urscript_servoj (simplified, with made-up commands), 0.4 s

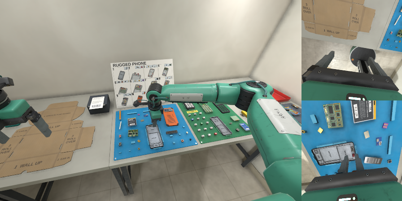R joints 87 34 -96 101 -94 82 -22, 574 -120 34, 0 1 -100, 100 0 0, 21. L joints 104 69 -82 125 -74 104 -122, 432 324 236, 0 0 -100, 0 -100 0, 110. Torso joints 604. Base. Camera 139 -16 554, 77 -15 -62, -19 -98 0
right: servoj([1.5176, 0.5873, -1.6757, 1.7665, -1.6437, 1.4380, -0.3857])
right: rq_move(206)
left: servoj([1.8134, 1.2116, -1.4338, 2.1901, -1.2849, 1.8128, -2.1219])
left: rq_move(0)
set_torso([0.604])
set_base([0.000, 0.000, 0.0000])

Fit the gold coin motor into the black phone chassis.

right: servoj([1.5127, 0.5410, -1.6738, 1.8728, -1.6619, 1.4508, -0.2202])
set_base([0.000, 0.000, -0.0003])
